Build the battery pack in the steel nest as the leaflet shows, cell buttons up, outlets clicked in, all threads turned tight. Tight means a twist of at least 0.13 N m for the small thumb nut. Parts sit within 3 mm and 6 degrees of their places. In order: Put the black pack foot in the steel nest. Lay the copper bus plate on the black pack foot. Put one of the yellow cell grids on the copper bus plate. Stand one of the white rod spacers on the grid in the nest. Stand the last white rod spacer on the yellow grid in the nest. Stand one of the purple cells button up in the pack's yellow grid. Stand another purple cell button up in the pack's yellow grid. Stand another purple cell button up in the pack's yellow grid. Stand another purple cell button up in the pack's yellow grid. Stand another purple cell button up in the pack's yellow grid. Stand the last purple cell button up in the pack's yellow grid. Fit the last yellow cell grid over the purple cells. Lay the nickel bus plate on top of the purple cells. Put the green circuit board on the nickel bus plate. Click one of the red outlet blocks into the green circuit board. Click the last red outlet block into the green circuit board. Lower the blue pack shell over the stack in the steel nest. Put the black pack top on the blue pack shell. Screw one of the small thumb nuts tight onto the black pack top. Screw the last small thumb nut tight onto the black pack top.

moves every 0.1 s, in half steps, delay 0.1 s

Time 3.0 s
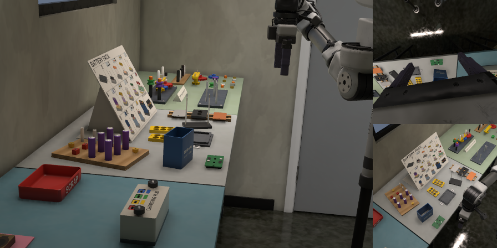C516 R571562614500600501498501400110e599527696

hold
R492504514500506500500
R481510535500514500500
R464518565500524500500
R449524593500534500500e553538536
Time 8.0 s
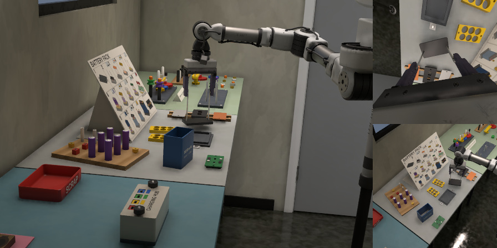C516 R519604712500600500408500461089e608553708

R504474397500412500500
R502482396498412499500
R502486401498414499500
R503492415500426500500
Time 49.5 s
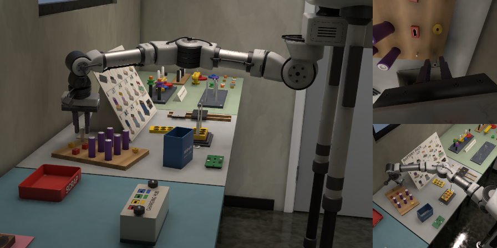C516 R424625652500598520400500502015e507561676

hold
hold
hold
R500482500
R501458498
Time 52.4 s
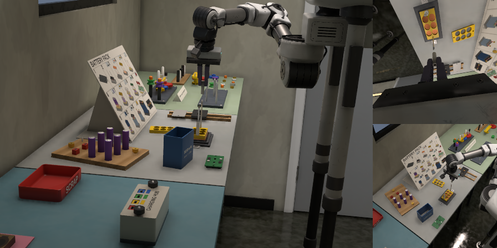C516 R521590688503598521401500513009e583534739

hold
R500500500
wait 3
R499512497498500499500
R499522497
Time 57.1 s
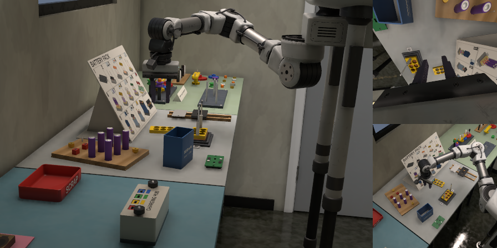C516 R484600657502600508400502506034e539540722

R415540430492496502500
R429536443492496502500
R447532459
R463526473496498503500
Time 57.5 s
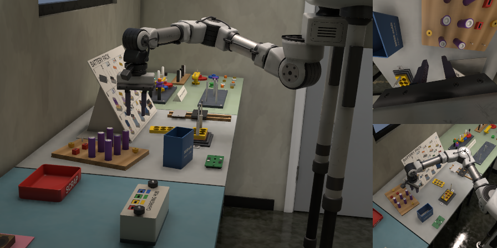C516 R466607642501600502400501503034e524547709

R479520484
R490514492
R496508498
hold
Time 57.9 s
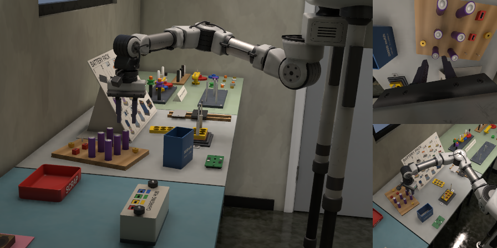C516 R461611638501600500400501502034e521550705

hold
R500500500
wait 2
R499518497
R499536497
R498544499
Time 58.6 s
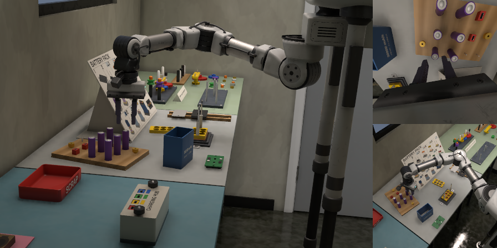C516 R461613638500600500400500502034e520551705

R498536499
R500520500
hold
hold
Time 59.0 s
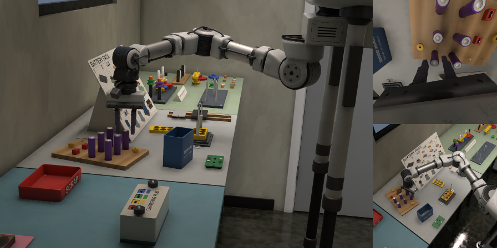C516 R461620637500600500400500502034e520555705

R500500500499500502477
hold
R500500500500500500500
hold
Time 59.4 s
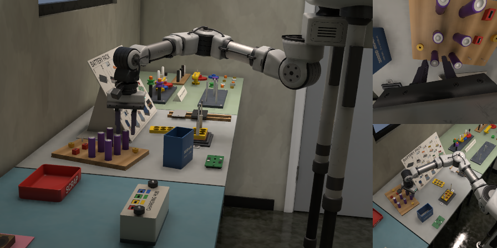C516 R461620637500600500400500502034e520555705

hold
hold
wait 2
R500480500
R505458503
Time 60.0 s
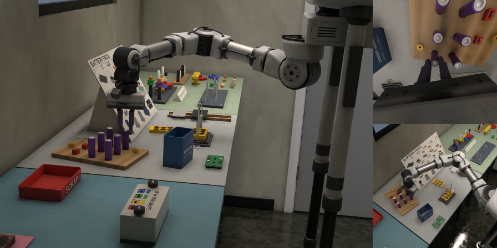C516 R461620637500600500400500502020e520555705

R527438522500502500500
R555432546500504500500
R578436566500504500500
R589444574500504500500
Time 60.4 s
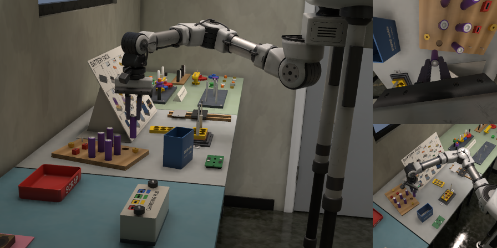C516 R468608643499600500400499504020e525549710

R594452577501506498500
R598456579499506497500
R599460582499506497500e606488570
R599464582501506498500e614494567
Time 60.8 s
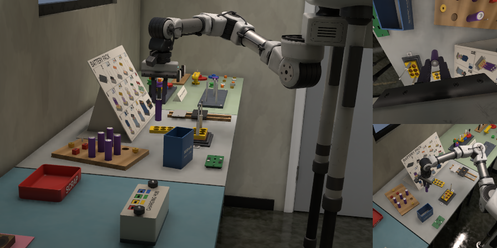C516 R487598659499600500400499507020e543542726

R599468582501506498500
R598470579501506498500
R588478572501506498500
R575488559
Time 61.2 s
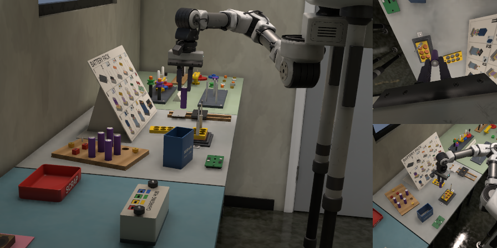C516 R507591675499600500401499511020e567541738

R551500544500504500500
R532510529
R517514514
R507514504
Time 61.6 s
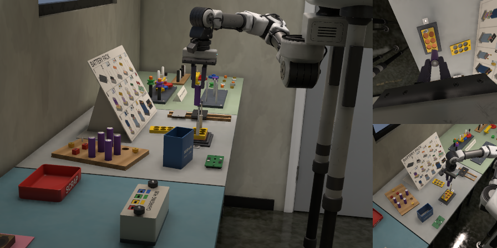C516 R517592683499600500401499514020e583544743

R500508500
hold
R499500502
hold
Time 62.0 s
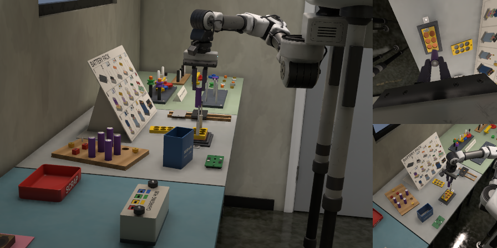C516 R517593684500600500401500514020e584545743

R500500500
hold
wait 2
R498528499
R497560496499500502500
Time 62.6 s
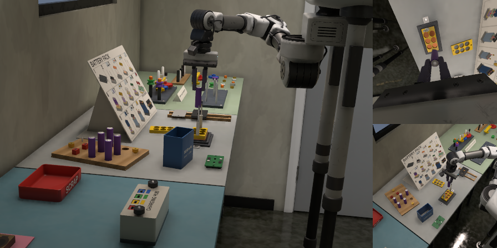C516 R517594684499600500401499514020e584545743

R497588496
R500594500
R500578500
R500552500
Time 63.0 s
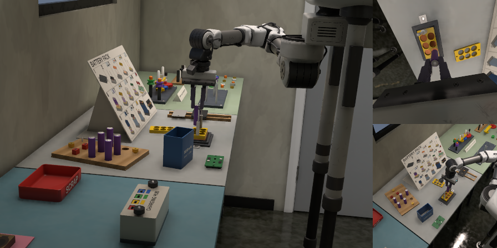C516 R517611683499600500401499514020e584552745

R500524500
hold
hold
R501500498500500500510
R501500498500500500507
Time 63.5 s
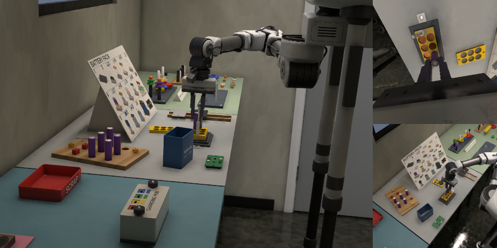C516 R517616683499600500401499514020e583556745

hold
hold
hold
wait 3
R500478500
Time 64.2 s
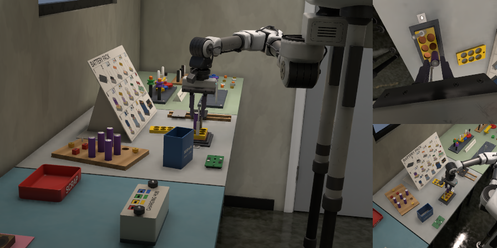C516 R517616683499600500401499513027e583556745

R498452499
R492420498
R479408488
R445432467499498497500
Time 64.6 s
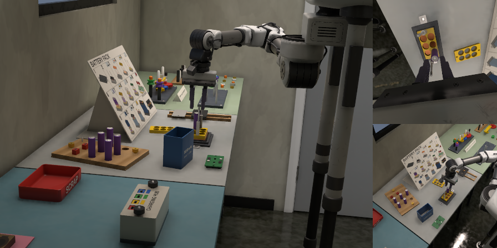C516 R516607683498600500401498514027e583551744

R411468446499494497500
R392498436
R388508434500494500507
R388514434
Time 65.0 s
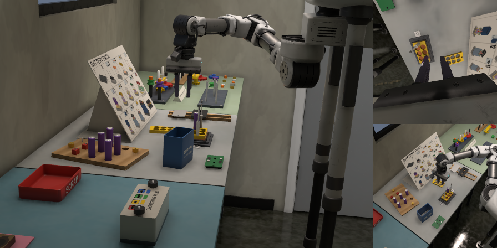C516 R501598674500600499401500511027e564545738

R388518434501494503500
R388522434501494503500
R390524435500494500500
R389528436500494500500
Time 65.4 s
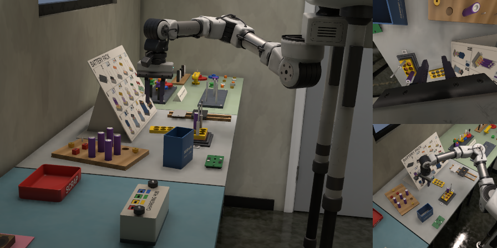C516 R478601660500600500400500507034e541546725

R392532438
R408532447501496503500
R426528457501496503500
R444524469
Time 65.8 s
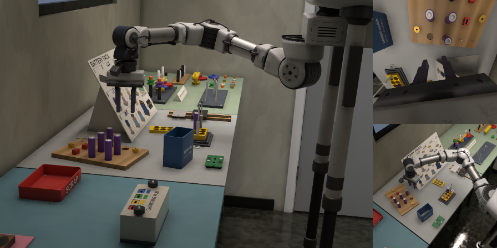C516 R457607648501600500400501504034e523550709

R461522479
R477518487
R488514493500498500500
hold
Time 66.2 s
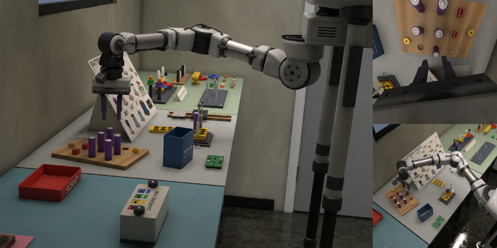C516 R449611643500600500400500503034e517553701

hold
hold
R500500500
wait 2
R500518500
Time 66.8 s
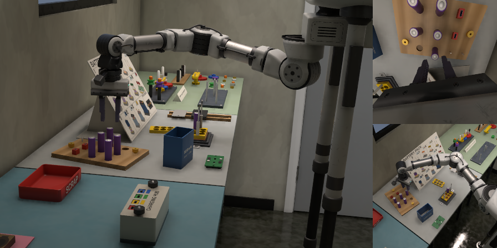C516 R448612642500600500400500502034e517553700

R500536500
R498544499
R498536499
R500520500
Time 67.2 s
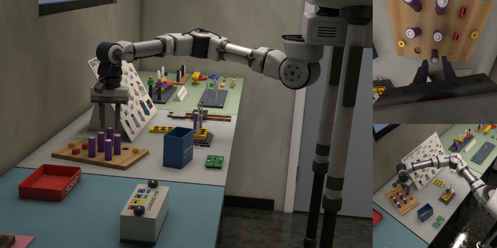C516 R448618642500600500400500502034e517556700

hold
hold
R500500500500500500477
hold
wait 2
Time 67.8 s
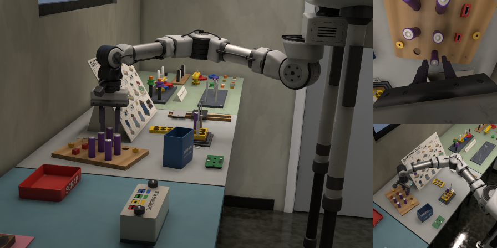C516 R448620642500600500400500502034e516557700

hold
hold
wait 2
R500478500
R505456503
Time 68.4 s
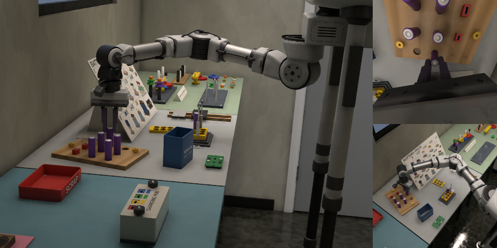C516 R448620642500600500400500502020e516557700

R534436517499502502500
R569432536500504500500
R596436550500506500500
R609444555
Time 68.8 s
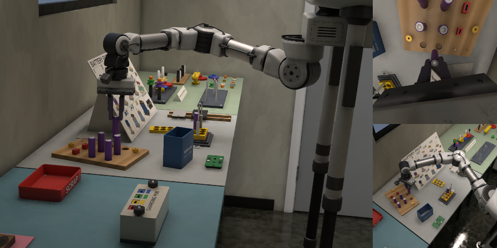C516 R454609646499600500400499503020e521551706

R614452558501506498500
R618458560499506497500
R618462560499506497500
R619464561501506498500
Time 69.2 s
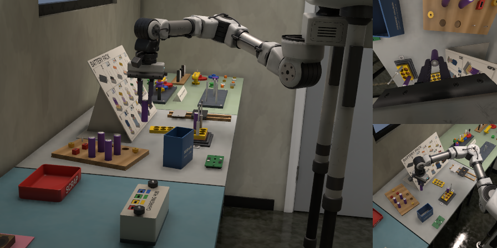C516 R477599657499600500400499507020e539544723

R619466561501506498500e612490562
R618472560499506497500e615500557
R607480554499506497500
R590488548501506498500
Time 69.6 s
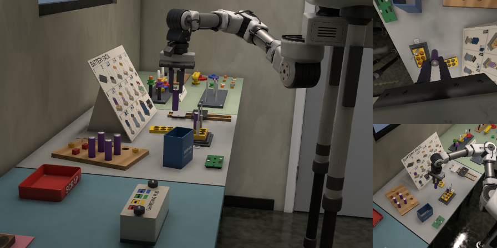C516 R501592669499600500401499511020e561542736

R568498535
R545508522
R522514510
R507516504
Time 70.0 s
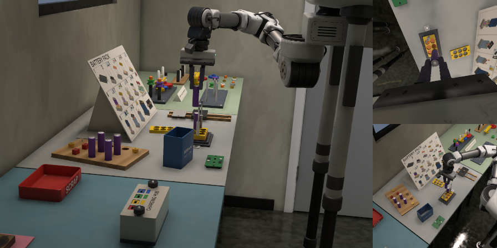C516 R515591677500600500401500513020e577543741

hold
hold
R500500500
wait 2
R498528499499500502500
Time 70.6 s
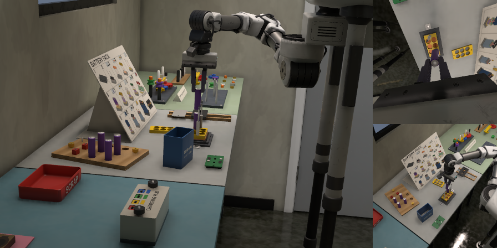C516 R516593677500600500401500513020e578544742

R497558501
R497586501
R498594499
R501580498
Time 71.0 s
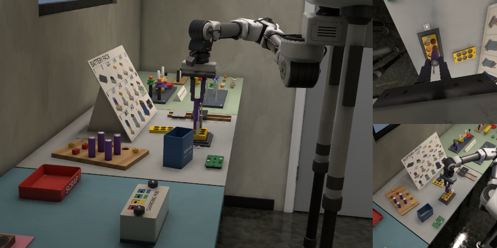C516 R516604678500600500401500513020e578549743

R500552500
R500524500
hold
hold
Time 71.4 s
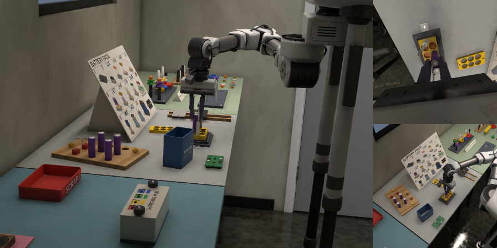C516 R516616677499600500401499513020e577555744

R500500500500502500510
R500500500500502500507
hold
hold
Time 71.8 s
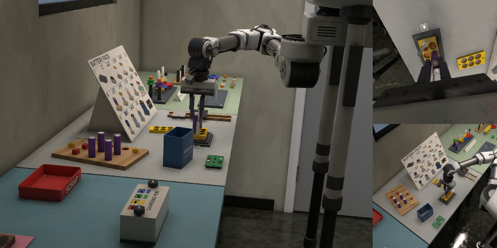C516 R516616677499600500401499514020e577554744

hold
hold
hold
hold
R500478500
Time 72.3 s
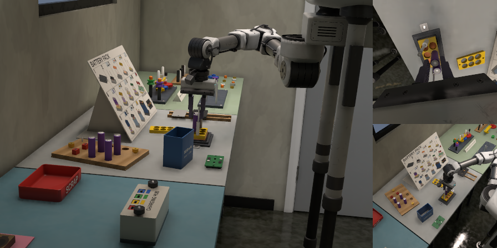C516 R516616677499600500401499514027e577554744

R498452499
R494420494
R484408484500498500500
R452432458500496500500
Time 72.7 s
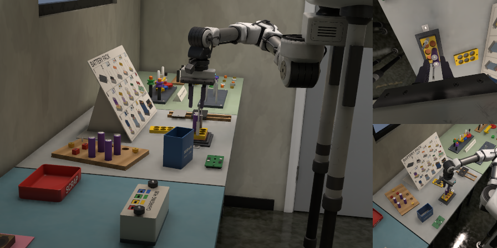C516 R515604677499600500401499514027e577550743

R421468431498494499500
R405498416
R401508414500494500507
R403514415
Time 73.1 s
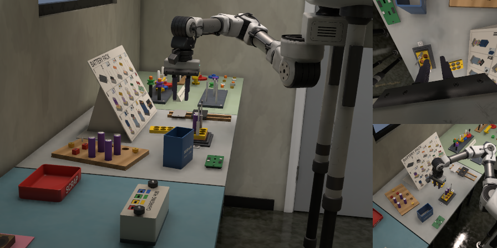C516 R500598663500600499401500511027e559544736

R403516415500494500500
R402522416500494500500
R402524416499494502500
R404528417501494503500
